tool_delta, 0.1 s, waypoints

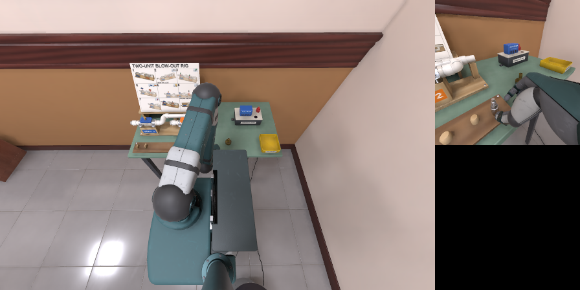R -52 859 511, -37 74 56, 83 0 56, 18, tips 15 24 124, 15 70 126, 7 43 74. Base. Head -90 58. Camera 912, 0 85 53, 100 0 0

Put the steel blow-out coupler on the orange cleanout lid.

R503500528503500497499t500500500i500499500m500500500 B500500499 E504499
